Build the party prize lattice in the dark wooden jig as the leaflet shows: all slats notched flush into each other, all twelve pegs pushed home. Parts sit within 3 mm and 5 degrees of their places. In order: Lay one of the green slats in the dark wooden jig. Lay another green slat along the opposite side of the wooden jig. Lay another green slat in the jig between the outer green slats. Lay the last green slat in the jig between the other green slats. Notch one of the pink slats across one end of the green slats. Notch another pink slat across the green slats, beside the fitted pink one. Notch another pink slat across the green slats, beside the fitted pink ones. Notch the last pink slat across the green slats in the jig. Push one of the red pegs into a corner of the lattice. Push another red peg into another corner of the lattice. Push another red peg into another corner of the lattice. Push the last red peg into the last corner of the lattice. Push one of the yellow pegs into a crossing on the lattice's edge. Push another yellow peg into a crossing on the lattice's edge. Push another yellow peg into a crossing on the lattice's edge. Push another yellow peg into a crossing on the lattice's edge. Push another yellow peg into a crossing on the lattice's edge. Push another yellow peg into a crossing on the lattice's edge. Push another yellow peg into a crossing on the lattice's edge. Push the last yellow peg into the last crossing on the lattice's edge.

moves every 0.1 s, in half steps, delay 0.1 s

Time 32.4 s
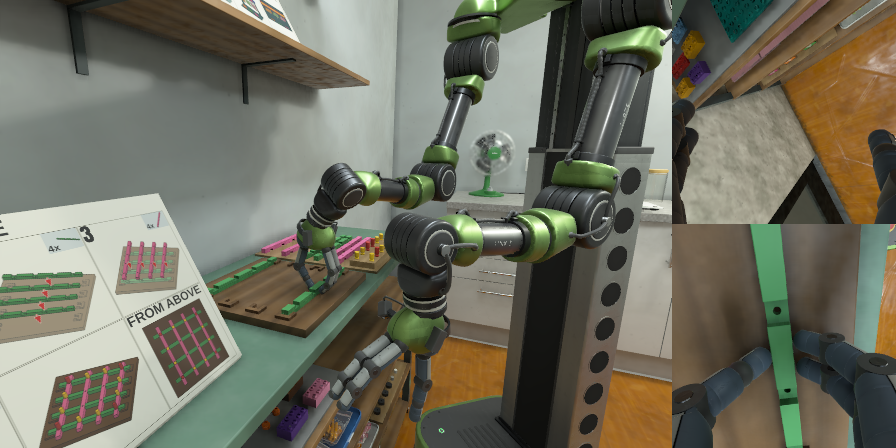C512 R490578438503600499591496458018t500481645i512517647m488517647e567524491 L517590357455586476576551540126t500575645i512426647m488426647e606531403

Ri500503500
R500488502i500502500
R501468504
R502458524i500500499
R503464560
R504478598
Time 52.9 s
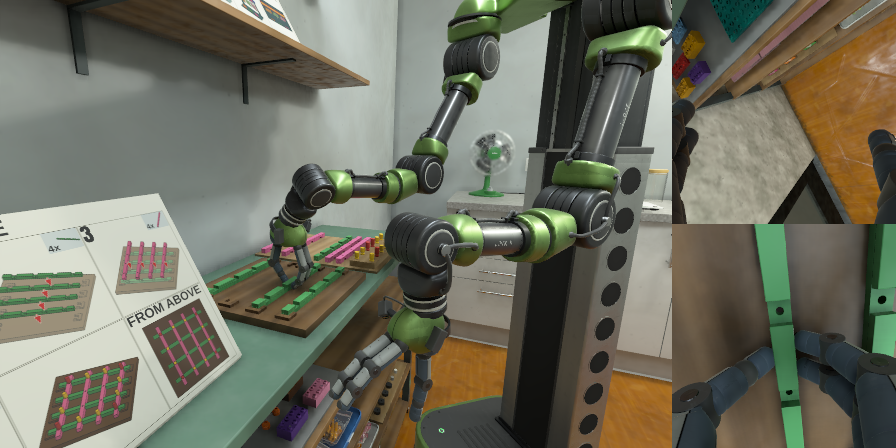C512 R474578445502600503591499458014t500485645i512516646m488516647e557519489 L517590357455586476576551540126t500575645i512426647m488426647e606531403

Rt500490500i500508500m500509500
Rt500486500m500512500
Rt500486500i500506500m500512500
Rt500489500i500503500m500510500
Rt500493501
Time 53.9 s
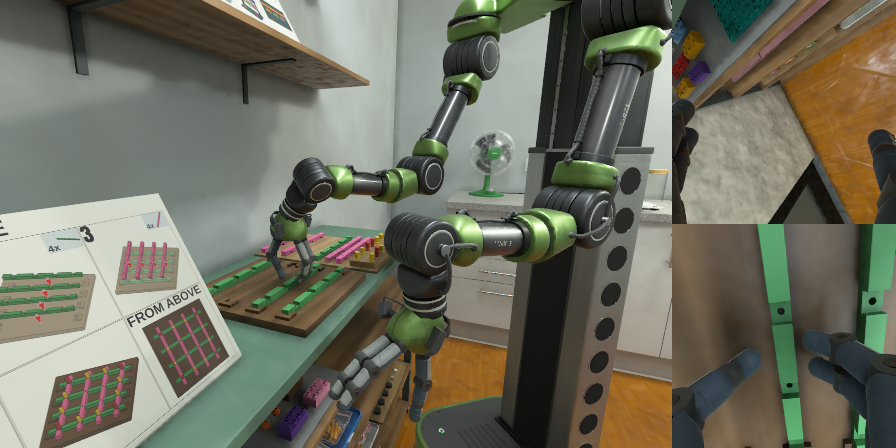C512 R474574447502600503591499458030t500476644i512521646m488524645e557519490 L517590357455586476576551540126t500575645i512426647m488426647e606531403

R539490626i500505501
R541496638498500502500
R543498639
R543500639
R543500639
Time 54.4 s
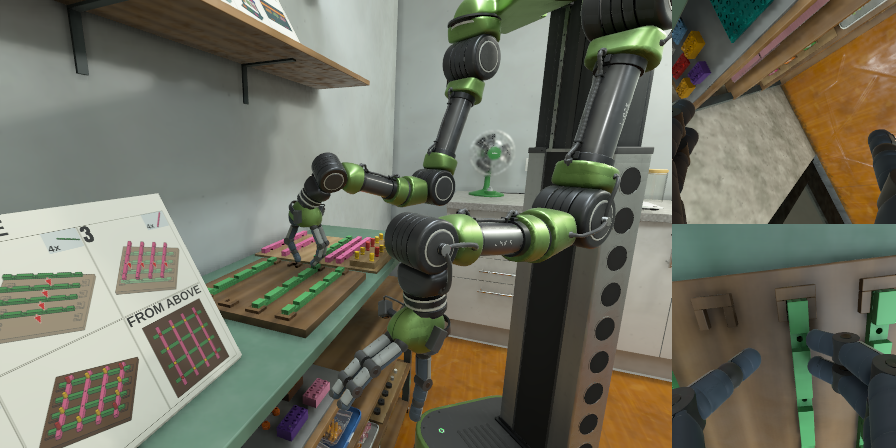C512 R482572473501600502591499458035t500473645i512525647m488525647e570529505 L517590357455586476576551540126t500575645i512426647m488426647e606531403

R543500641500498500500
R543500641
R543500641498500502500
R543498639
R543498637
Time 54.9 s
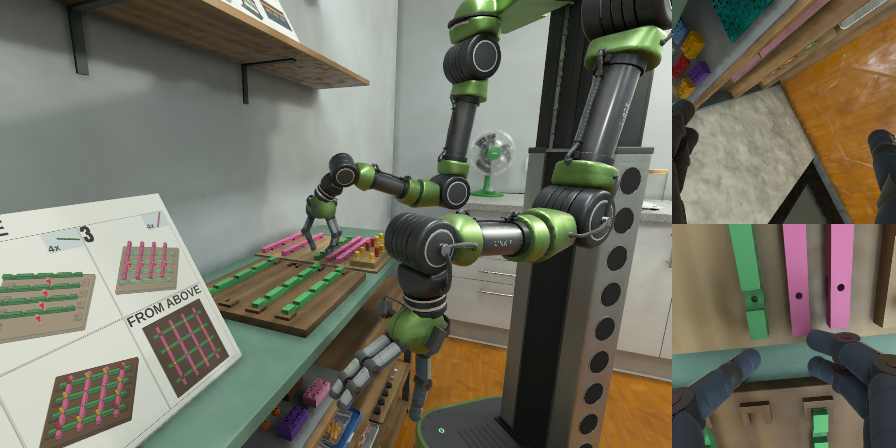C512 R490572502501600500591499459035t500473645i512525647m488525647e585534517 L517590357455586476576551540126t500575645i512426647m488426647e606531403

R542498635500498502500
R539500628
R535502614
R528508591
R521516562500500500500
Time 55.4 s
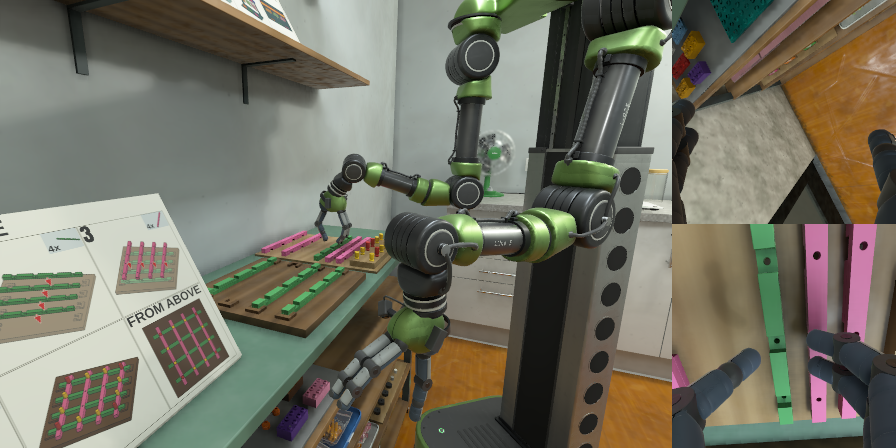C512 R498572528500600500591500460035t500473645i512525647m488525647e598534521 L517590357455586476576551540126t500575645i512426647m488426647e606531403

R513518536
hold
hold
hold
hold
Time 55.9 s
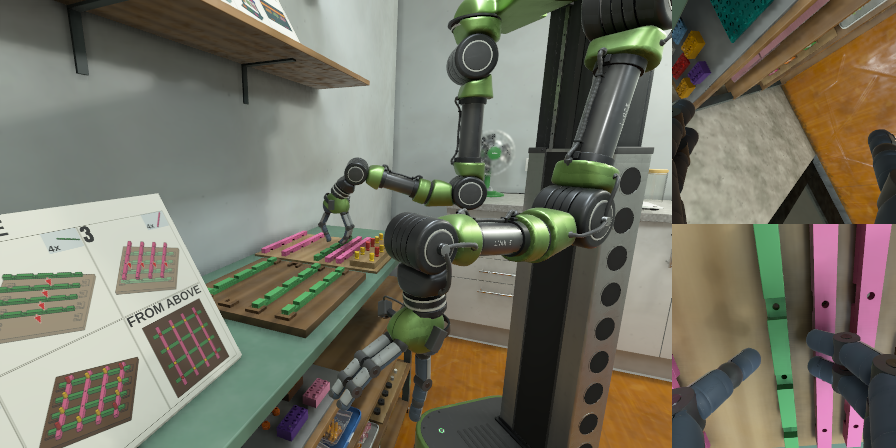C512 R500575534500600500591500459035t500473645i512525647m488525647e601534521 L517590357455586476576551540126t500575645i512426647m488426647e606531403

R498510500t500504500i500496500m500496500
R496520501t500505500i500495500m500495500
R496526501t500505500i500495500m500495500
R498522500t500505500i500495500m500495500
R500516500t500505500i500495500m500495500
Rt500505500i500495500m500495500
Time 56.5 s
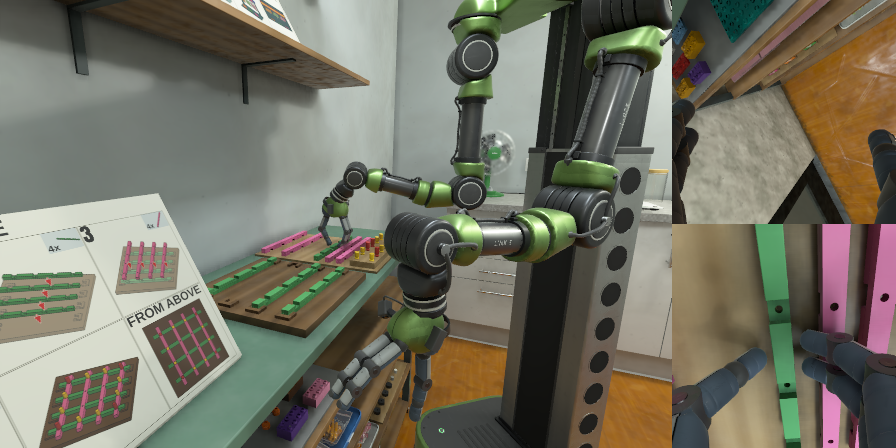C512 R499579534500600500591500460024t500479645i512520647m488520647e601534521 L517590357455586476576551540126t500575645i512426647m488426647e606531403

Rt500505500i500495500m500495500
R502498502t500505500i500495500m500495500
R502480502t500505500i500495500m500495500
R499462496t500502499i500499499m500499499
R485452468t500505497i500497498m500497498
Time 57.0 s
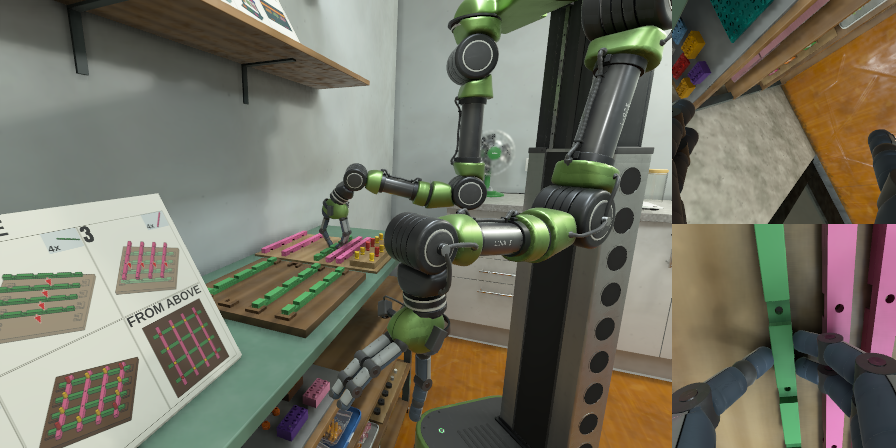C512 R499579534500600500591500460013t500484646i512514647m488515647e601534521 L517590357455586476576551540126t500575645i512426647m488426647e606531403

R470454436t500508496i500495497m500494497
R454468406
R443482385500500498500t500506498i500494498
R437492374
R436496370
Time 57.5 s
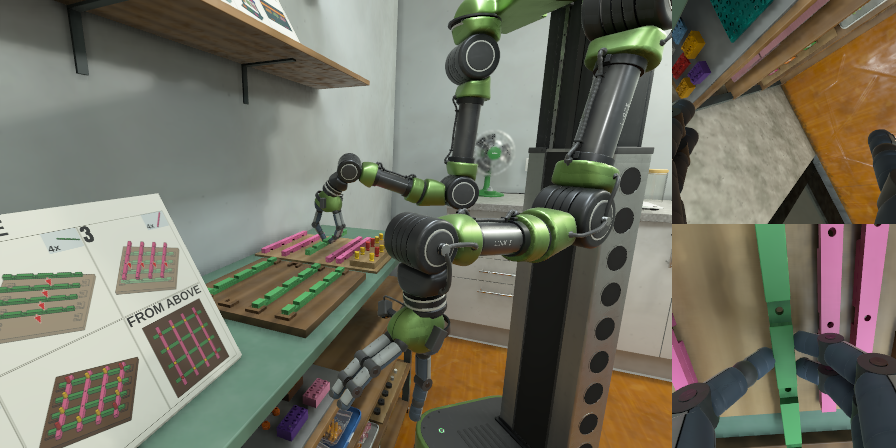C512 R492572521500600500591500460012t500485645i512514646m488514646e592534521 L517590357455586476576551540126t500575645i512426647m488426647e606531403

R436498368498500498500
R438498368
R438498368498500498500
R436496370
R436496370498500498500
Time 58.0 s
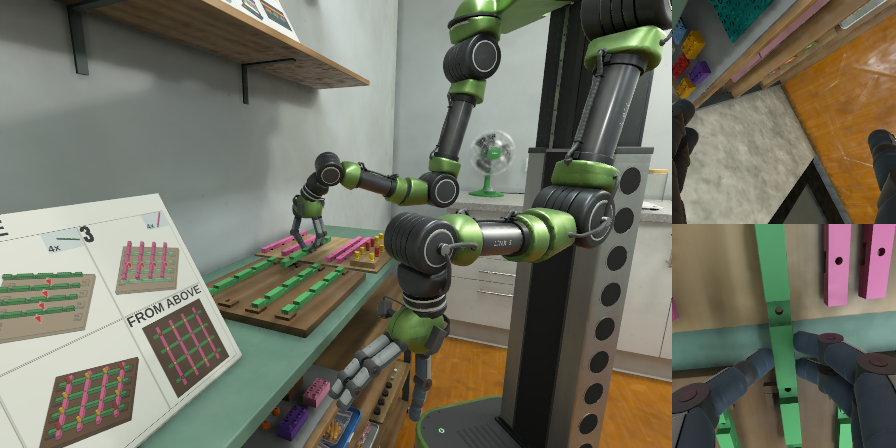C512 R479572494502600500591498459012t500485645i512514646m488514646e574531514 L517590357455586476576551540126t500575645i512426647m488426647e606531403

R436496370
R439498372
R439498376
R445498387498500500500
R453498404
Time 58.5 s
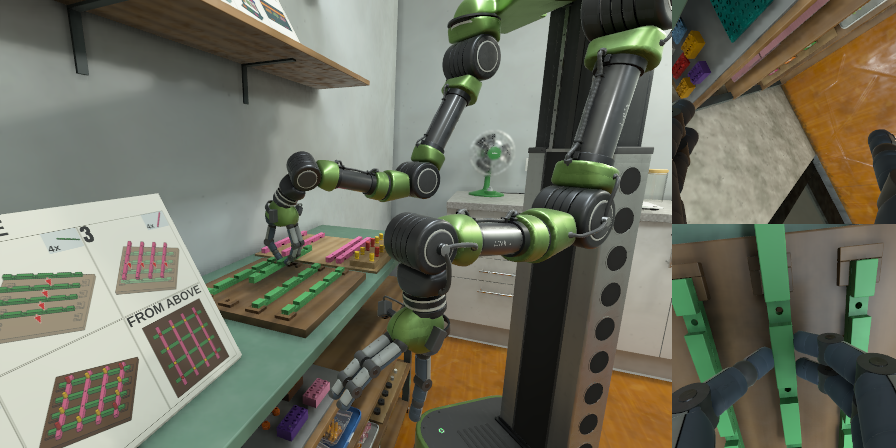C512 R465572467503600499591497459012t500485645i512514646m488514646e556522500 L517590357455586476576551540126t500575645i512426647m488426647e606531403

R467504430498500498500
R481510456
R491508479
R497504492
hold
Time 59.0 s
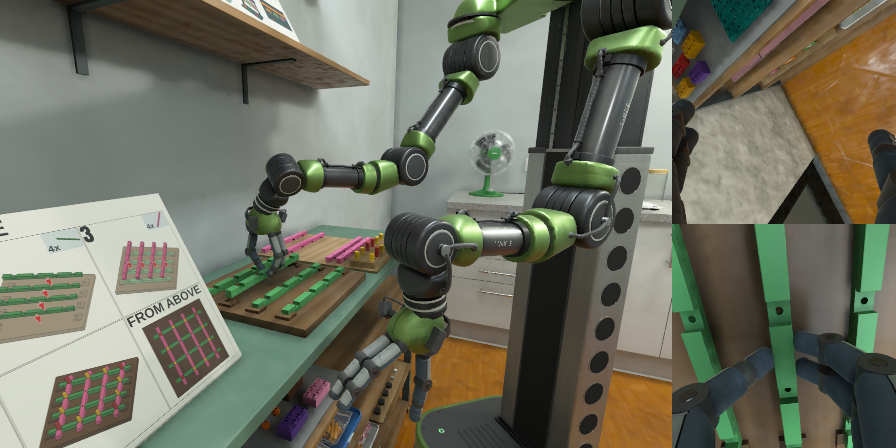C512 R458573452505600499591495459012t500485645i512514646m488514646e546513490 L517590357455586476576551540126t500575645i512426647m488426647e606531403

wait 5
R501498504
hold
hold
hold
R502498502
R502500502498500502500
R504504501499500504500
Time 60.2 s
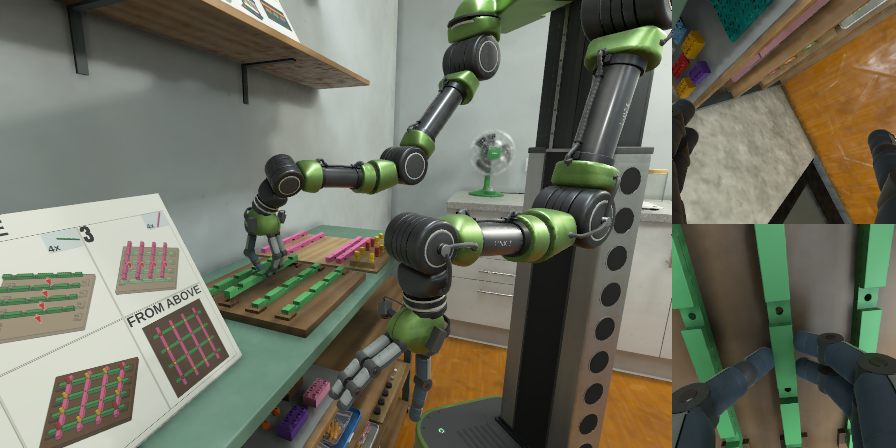C512 R458573452504600498591495459012t500485645i512514646m488514646e546513490 L517590357455586476576551540126t500575645i512426647m488426647e606531403

R504508501
R502510500
R500512500
R502512500
R502512502
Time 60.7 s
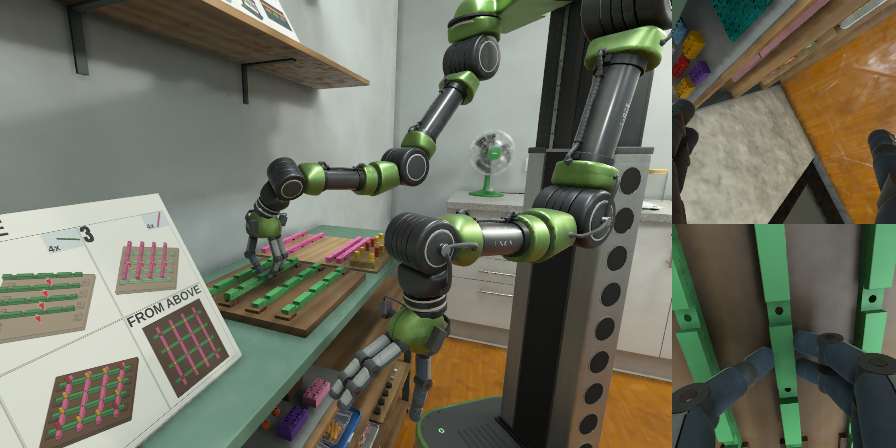C512 R458575452503600498591497459012t500485645i512514646m488514646e547513491 L517590357455586476576551540126t500575645i512426647m488426647e606531403

R502510502
R502508502
hold
hold
hold
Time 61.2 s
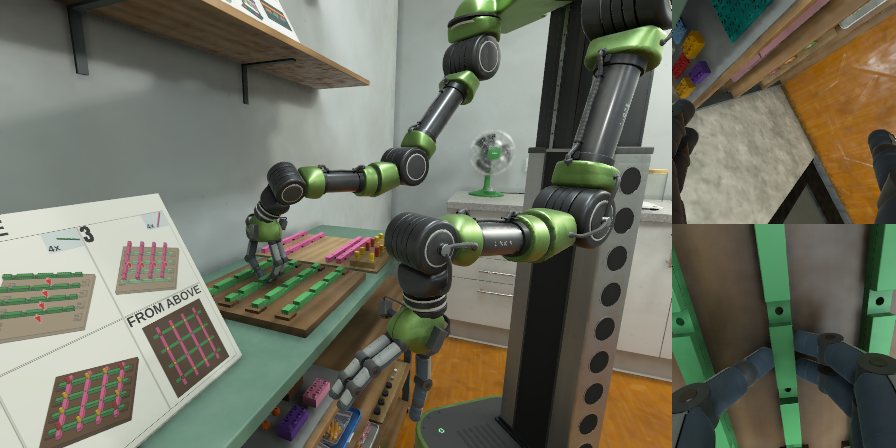C512 R458577452502600498591497459012t500485645i512514646m488514646e547513490 L517590357455586476576551540126t500575645i512426647m488426647e606531403

Rt500503499i500497499m500497499 L507484505497500505500
Rt500499500i500500501m500500501 L513468508495500509500
Rt500498500i500502500m500502500 L526446514492500517500
Rt500497500i500503500m500503500 L535428519489500522500
Rt500496500i500504499m500504499 L546408526486500526500
Rt500496500i500504500m500504500 L555392528484500529500
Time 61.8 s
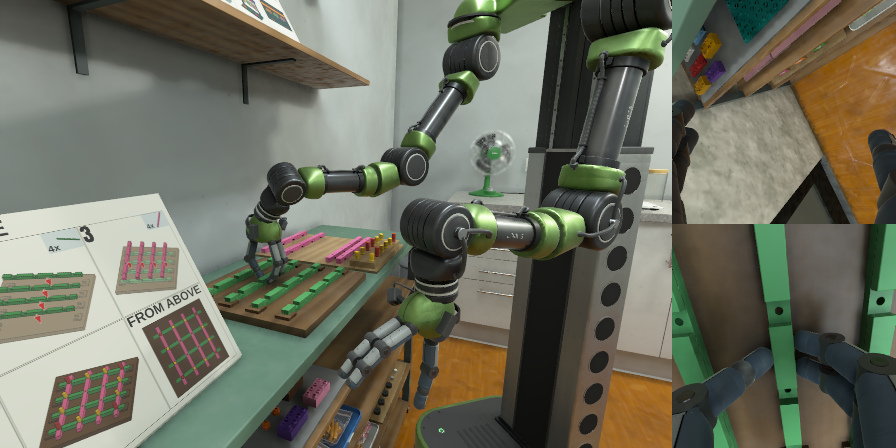C512 R458578452503600498591497459016t500483645i512516646m488516647e547513490 L520583359448581473572558538126t500575645i512426647m488426647e613533407

L561384531484500529500
R500494502m500502500 L562384533486500528500
R500480502t500499500i500501500 L559392532488500526500
R500460502t500499500i500501500m500501500 L553404529489500522500
R502440502i500501500 L546418526490500518500
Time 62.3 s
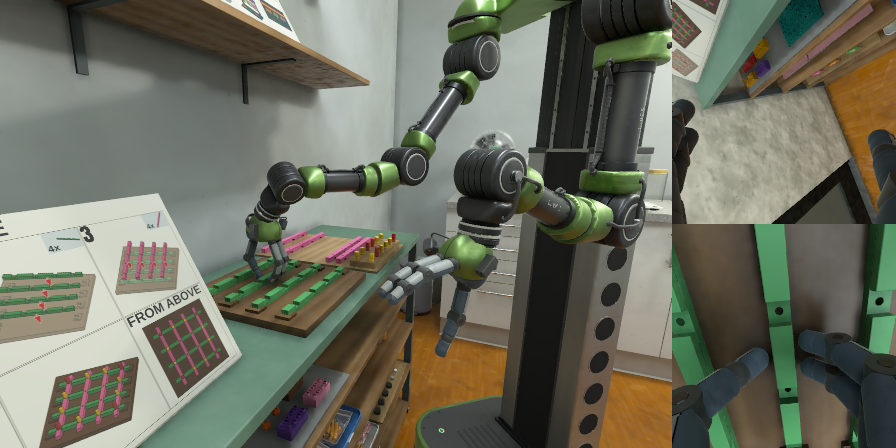C512 R458577452503600498591497459023t500479645i512520646m488520646e547513490 L531560364434566465559575531126t500575645i512426647m488426647e632534417

R502428502 L539432520492500513500
R502432502i500501500m500501500 L531448516494500511500
R502446502500502500500 L522462511495500509500
R503462504494508501500 L513478508
R501474510488516504500
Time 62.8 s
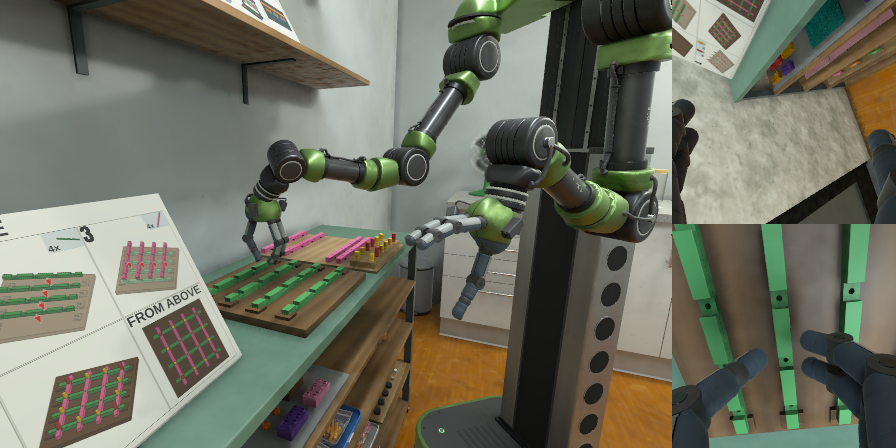C512 R458564452502600498591497459025t500479645i512521646m488521646e547513491 L539546368428557462551582527126t500575645i512426647m488426647e641533422

R503482518481530505500
R504484524473542506500
R504482530465556507500
R503480534461566508500
R504482538458572506500
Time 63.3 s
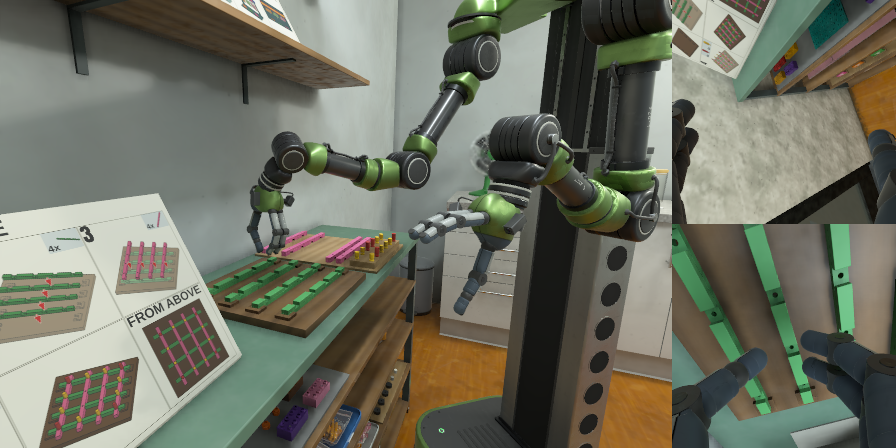C512 R458560455496598483580493441025t500479645i512521646m488521646e549517495 L539545369427556462550583526126t500575645i512426647m488426647e642533422

R504482538458574506500
R504482538458576506500
R506484538460578504500
R506484540460578504500
R506486540462578504500
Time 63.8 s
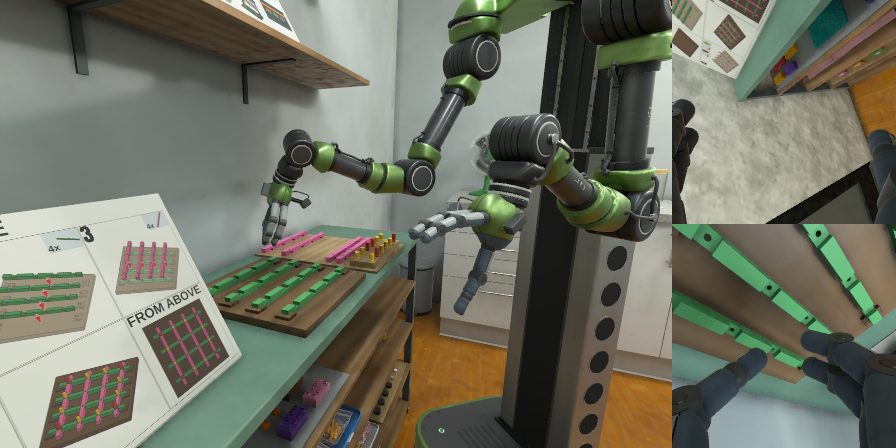C512 R458556462476589462540473413025t500479645i512521646m488521646e555522502 L539545369427556462550583526126t500575645i512426647m488426647e642533422

R506486542464580503500
R506486540466580501500
R504486540466580501500
R506488540468580503500
R506488540468582503500
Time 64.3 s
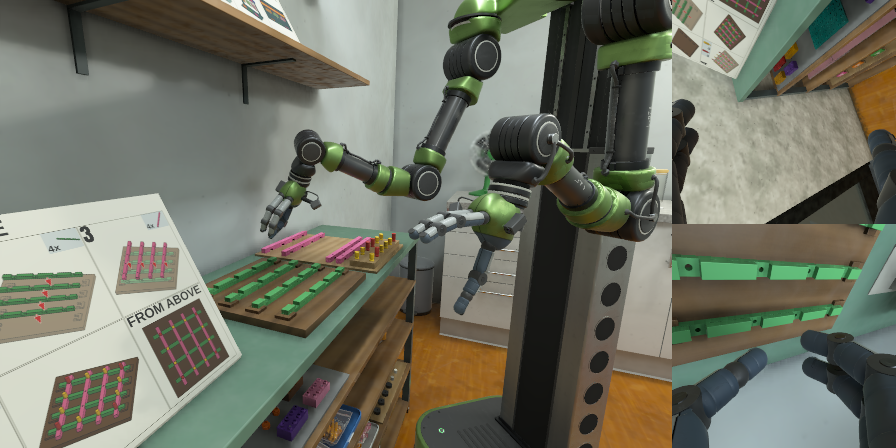C512 R458553470451578460490450414025t500479645i512521646m488521646e561526507 L539545369427556462550583526126t500575645i512426647m488426647e642533422

R506490540470582502500
R504490540472584502500 L502498500
R502490540472584504500
R504490540474584504500
R504492542474584504500
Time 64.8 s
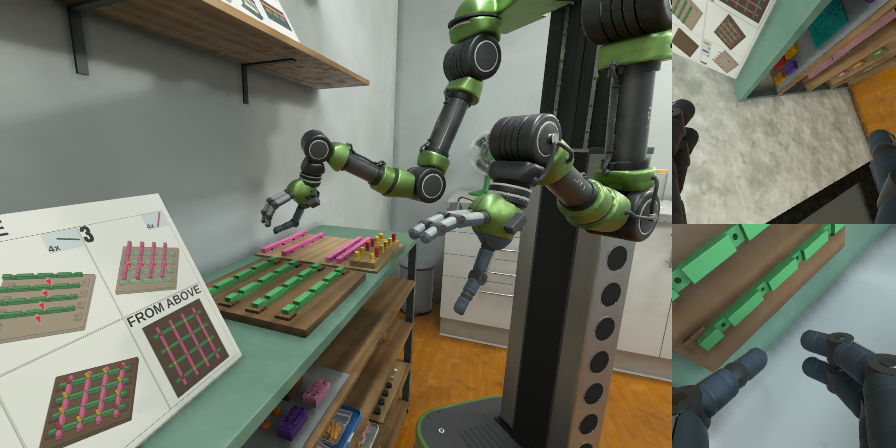C512 R458551478431570480448433446025t500479645i512521646m488521646e564527509 L539545369427556462550583526126t500575645i512426647m488426647e642533422

R504492540475584506500
R502494542477584505500
R502496540477584505500
R500496540477584505500
R500496540477584507500
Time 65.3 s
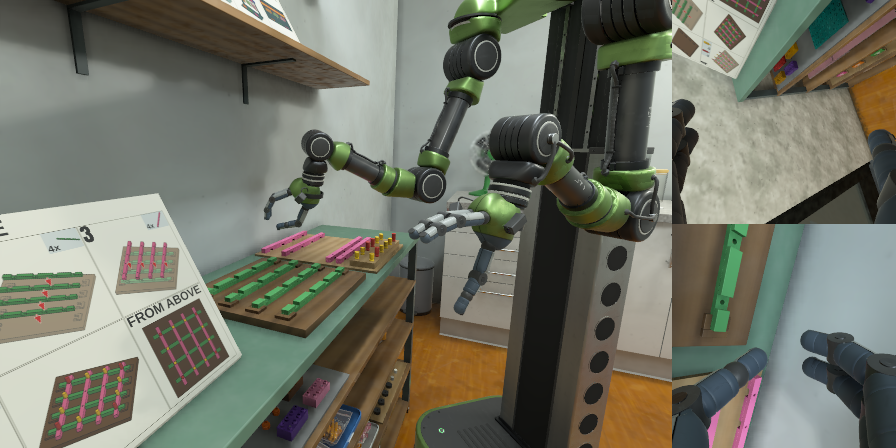C512 R458550487426566512433426496025t500479645i512521646m488521646e564527509 L539545369427556462550583526126t500575645i512426647m488426647e642533422

R500498540475584508500
R500498540475584508500
R500500538473584508500
R500500538473582508500
R500500538471582510500
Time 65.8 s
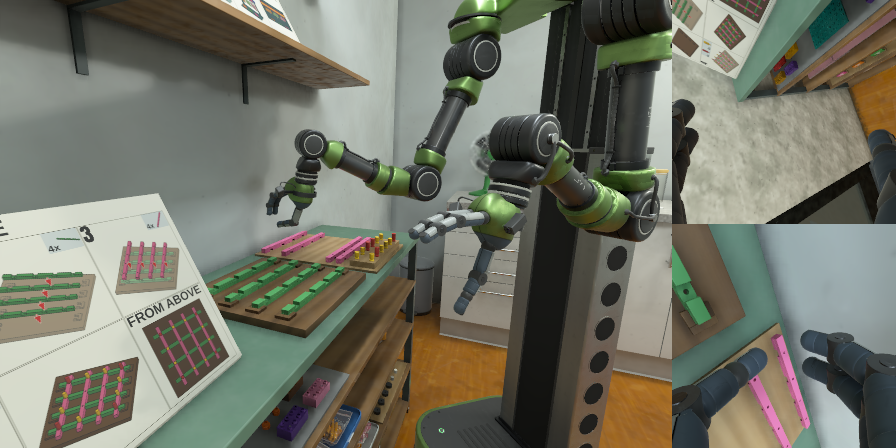C512 R458550496440568542450427546025t500479645i512521646m488521646e560526508 L539545369427556462550583526126t500575645i512426647m488426647e642533422

R499500536471582510500
R499502536469582511500
R499502536467580509500
R499504536467580509500
R499504536465580511500
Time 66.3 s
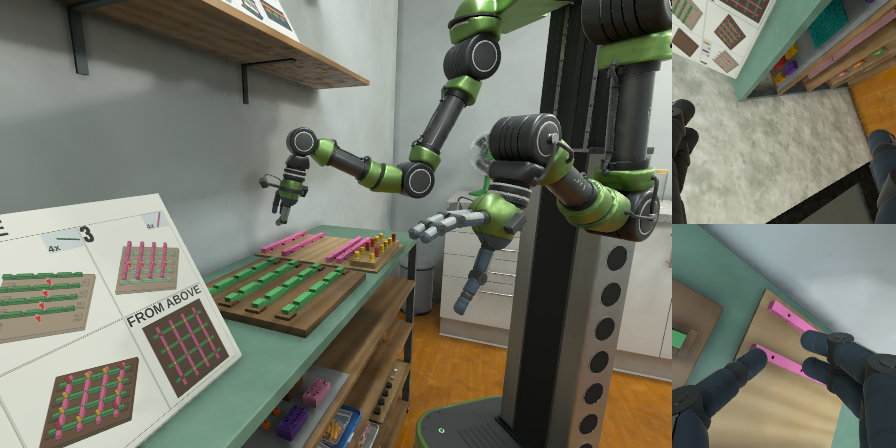C512 R458550504465575556493439579025t500479645i512521646m488521646e556524509 L539545369427556462550583526126t500575645i512426647m488426647e642533422

R499504536463580511500
R499504536461578512500
R499506536461576512500
R499506536459576512500
R499506536459576512500
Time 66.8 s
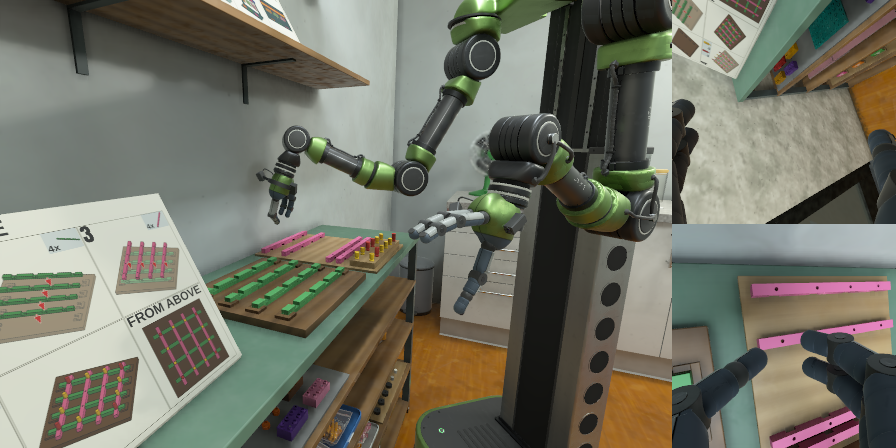C512 R458552512489587547544462581025t500479645i512521646m488521646e553523513 L539545369427556462550583526126t500575645i512426647m488426647e642533422

R499508536457574512500
R501508536457572512500
R503510534459566510500
R502510530461560510500
R502510526467550507500
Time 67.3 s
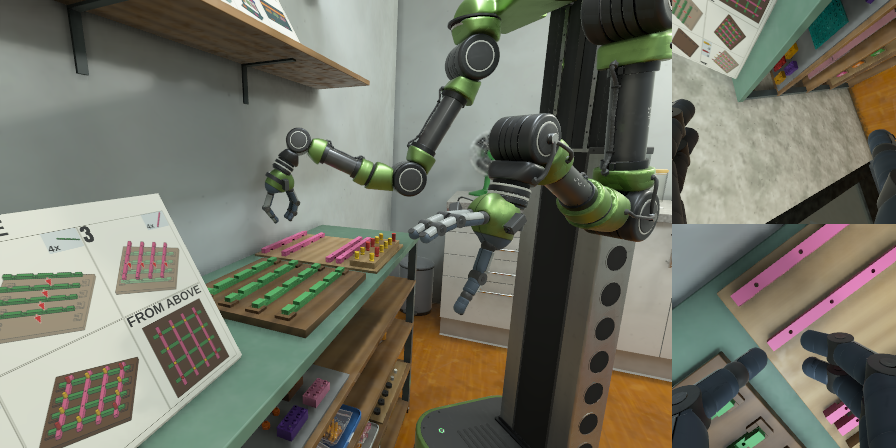C512 R458554518500598521583488554025t500478645i512521646m488521646e555524519 L539545369427556462550583526126t500575645i512426647m488426647e642533422

R501508522473542506500
R502508516478532503500
R502508512484522502500
R503504506492514501500
hold
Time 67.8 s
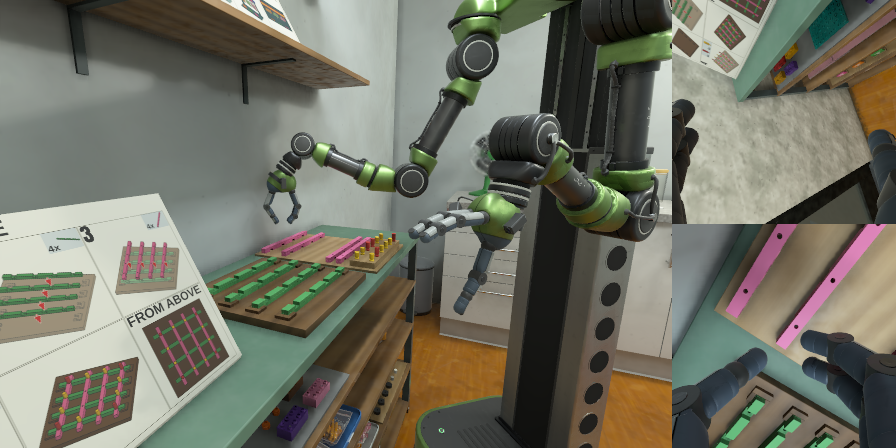C512 R458556522500600502596499529025t500478645i512521646m488521646e557525523 L539545369427556462550583526126t500575645i512426647m488426647e642533422

hold
hold
hold
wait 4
B501502498
B504508490
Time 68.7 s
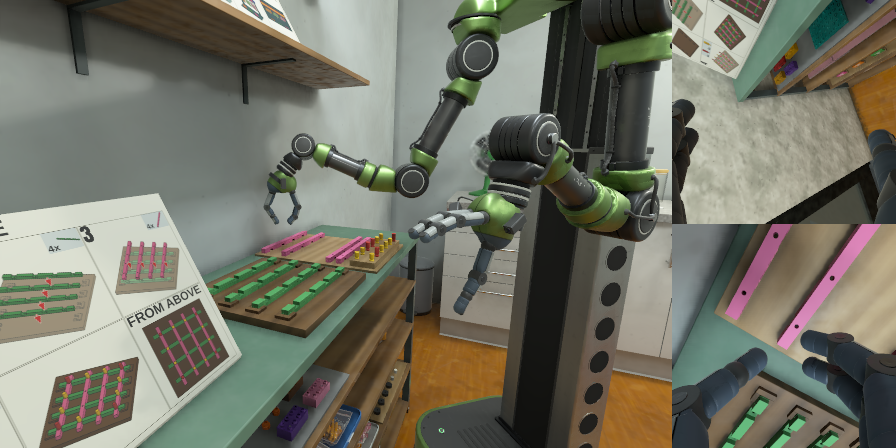C512 R458557522500600500597500526025t500478645i512521646m488521646e558526523 L539545369427556462550583526126t500575645i512426647m488426647e642533422

R504498497 B508518480
B511527470
B515535461
B520543452
B523549445
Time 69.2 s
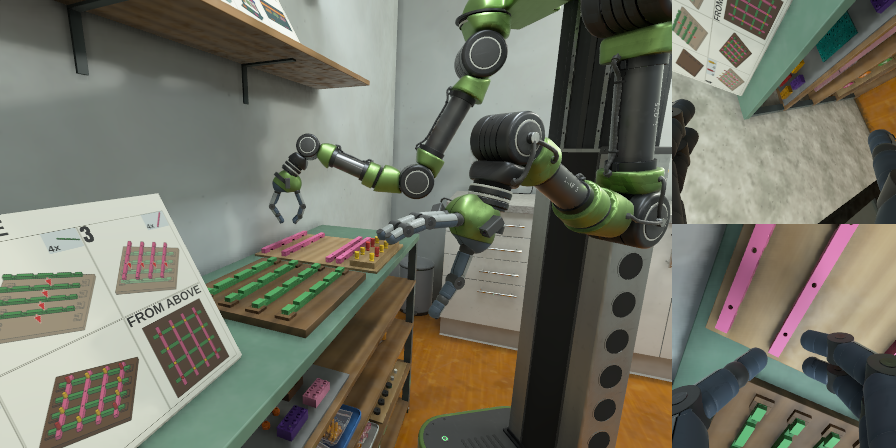C512 R462557526500600500599500515025t500478645i512521646m488521646e561526517 L526545365423556470552583521126t500575645i512426647m488426647e635533410

B525553439
B527556435
B529559432
B529560431
B529560432
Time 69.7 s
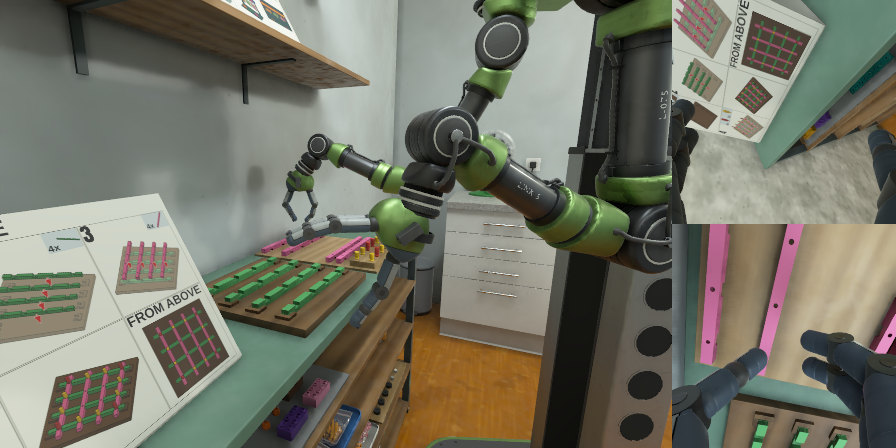C512 R472557533500600500600500491025t500478645i512521646m488521646e565526501 L495545361418556489556583507126t500575645i512426647m488426647e612533378

B528558434
B526555437
B523550443
R503500503 B521544450
B517537457
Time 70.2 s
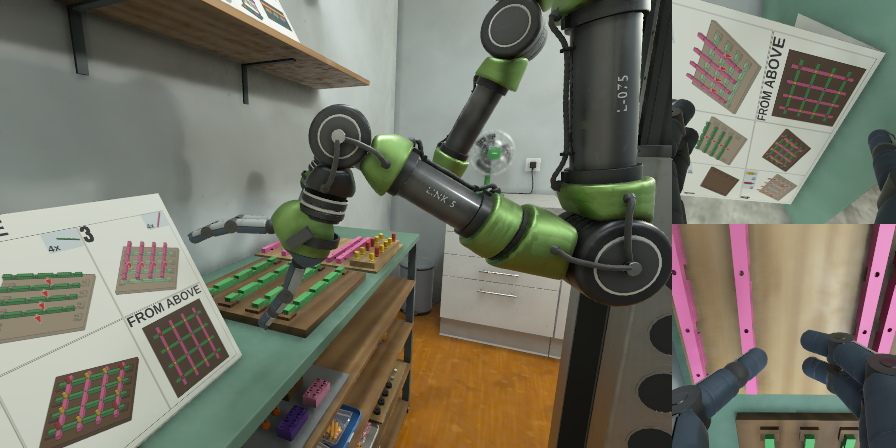C512 R483557536500600501595500468025t500478645i512521646m488521646e566526483 L464545363418557509556582494126t500575645i512426647m488426647e582533352

B513529466
B509521476
B506512486
hold
hold
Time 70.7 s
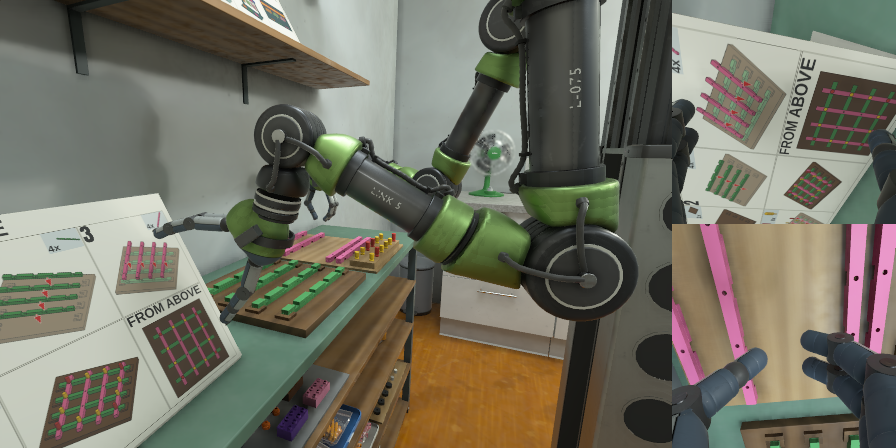C512 R487557537500600500591500458025t500478645i512521646m488521646e565526474 L452545367419557517555582489126t500575645i512426647m488426647e565533343

hold
hold
hold
hold
hold
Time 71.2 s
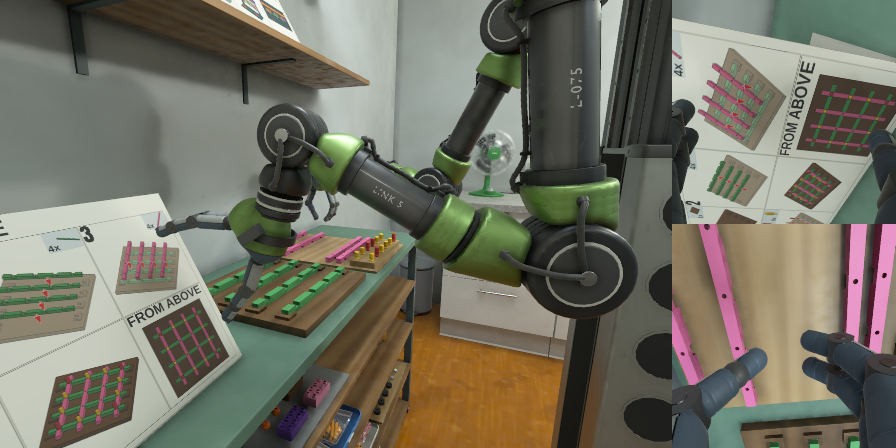C512 R488557538500600500591500458025t500478645i512521646m488521646e565526475 L452545368419556517555583488126t500575645i512426647m488426647e565533344

hold
L503498500
hold
hold
hold
R489510503t500495500i500505500m500504500
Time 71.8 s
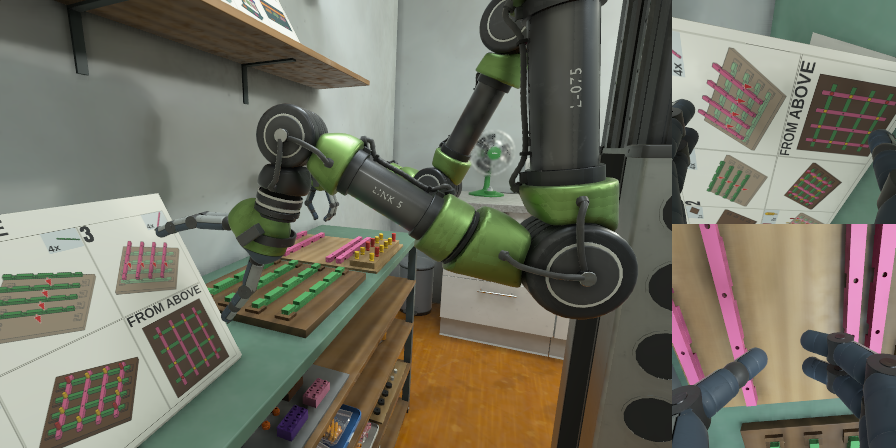C512 R488557538500600500591500458025t500478645i512521646m488521646e565526475 L452545368419556517555583488126t500575645i512426647m488426647e565533344

R475524513
R456542522500498500500i500504500m500504500
R445554528
R439558532501496501500
R445556528
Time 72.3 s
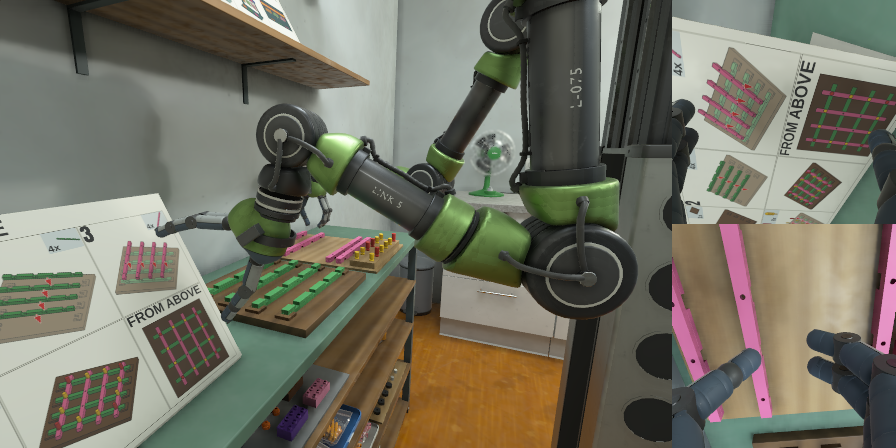C512 R480564541501600500591499459035t500474645i512525646m488525646e561523477 L452545368419556517555583488126t500575645i512426647m488426647e565533344

R459548522500498503500
R471538514
R485522508
hold
hold
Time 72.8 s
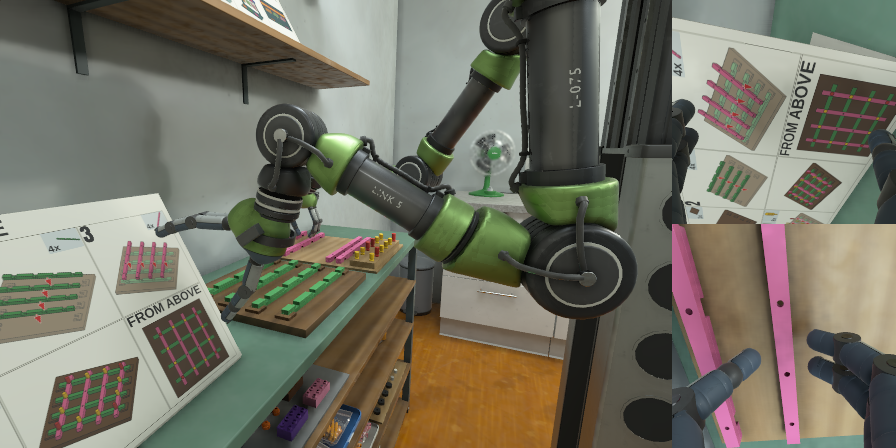C512 R473573545500600500592500460035t500474645i512526646m488525646e555518482 L452545368419556517555583488126t500575645i512426647m488426647e565533344

hold
hold
R504506498
R505510497501500499500
R505510497
hold
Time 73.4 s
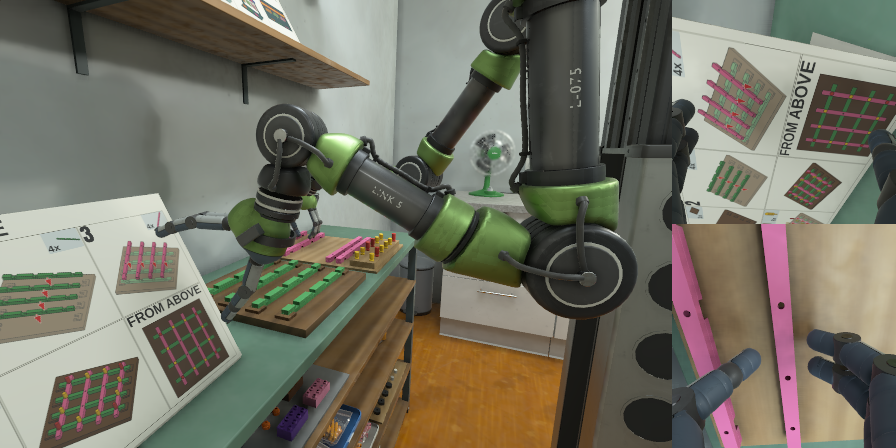C512 R473574545500600500592500460035t500474645i512526646m488525646e555519482 L452545368419556517555583488126t500575645i512426647m488426647e565533344

hold
hold
R501510499t500503500i500496500m500496500
R501522499t500504500i500495500m500495500
R501528499
R501524499t500504500i500495500m500495500
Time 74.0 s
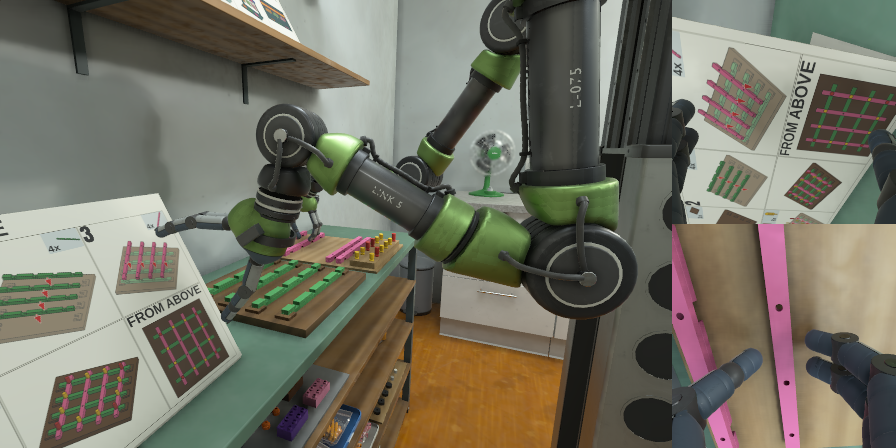C512 R473576545500600500592500460030t500476645i512523646m488523646e555519482 L452545368419556517555583488126t500575645i512426647m488426647e565533344

R501514499t500504500i500495500m500495500
Rt500504500
Rt500504500i500495500m500495500
R501496499t500504500i500495500m500495500
R501482499t500504500i500495500m500495500
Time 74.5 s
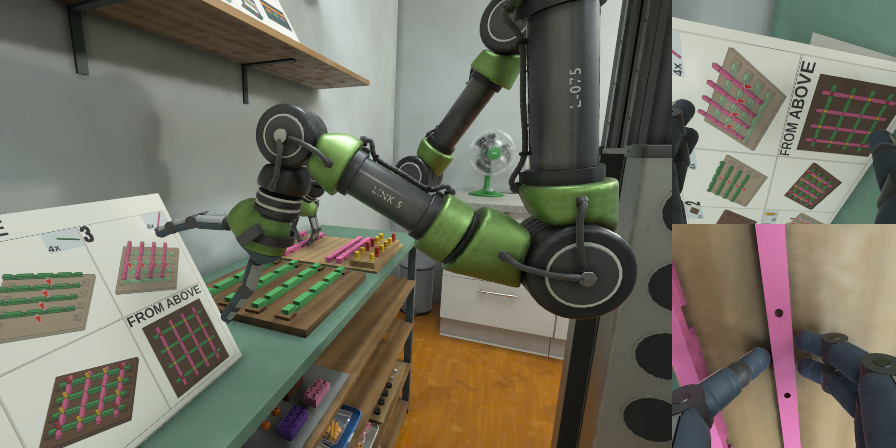C512 R473580545500600500592500460018t500481645i512517646m488517646e555519482 L452545368419556517555583488126t500575645i512426647m488426647e565533344

R501464496t500504500i500495500m500495500
R502444483500492500500t500501500i500499500m500499500
R504436466500480500500t500503499i500497499m500497499
R504448447500468500500t500507497i500495497m500495497
R505470432499460499500
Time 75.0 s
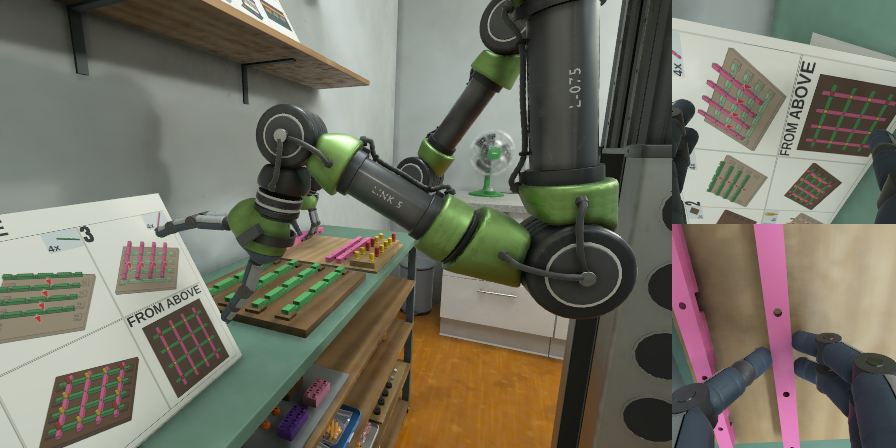C512 R473572543500600500593500464013t500483646i512514647m488514647e555520481 L452545368419556517555583488126t500575645i512426647m488426647e565533344

R504486423499454499500t500508497i500494498m500494498
R506494422500452497500
R506498422501452499500
R504498420500452500500
R504498420499452499500
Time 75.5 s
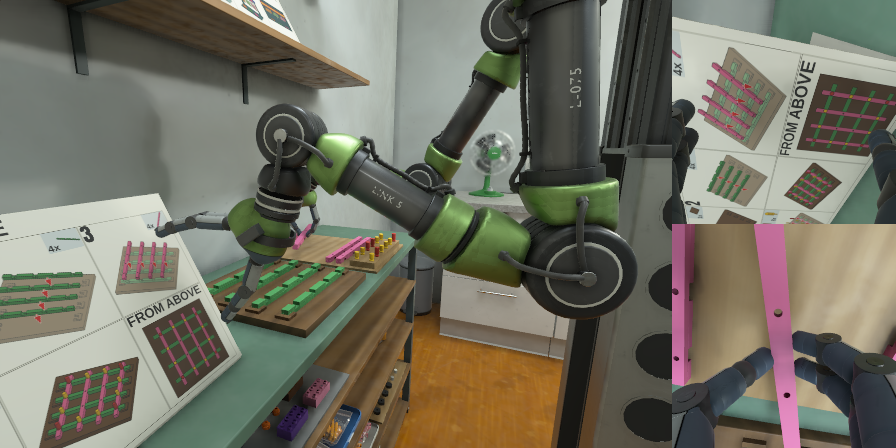C512 R474569528501600501600499495012t500484645i512513647m488513647e559523475 L452545368419556517555583488126t500575645i512426647m488426647e565533344

R504498420499452499500
R506498422500452497500
R506498422500454497500
R506500422499452499500
R506498422499452499500
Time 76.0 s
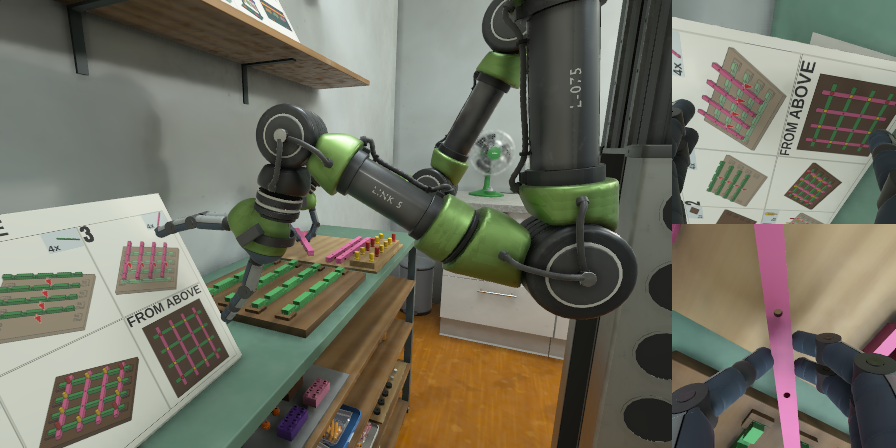C512 R475569512502600502596498529012t500484645i512513647m488513647e562526469 L452545368419556517555583488126t500575645i512426647m488426647e565533344

R506500422499452499500
R504498420500452500500
R504498420500452500500
R507498420500454497500
R507500420500454497500
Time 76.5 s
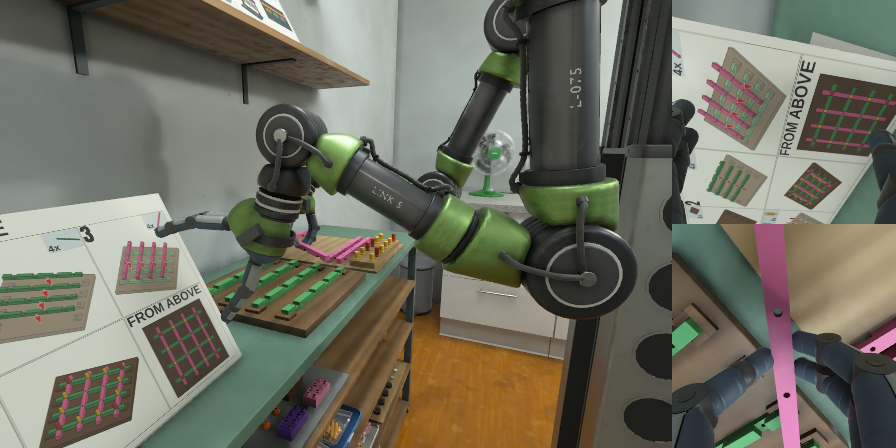C512 R475569496501600503580497560012t500484645i512513647m488513647e563528465 L452545368419556517555583488126t500575645i512426647m488426647e565533344

R506500422500452497500
R504498423499452499500
R505498426499456499500
R505500435499460499500
R504502445501466499500
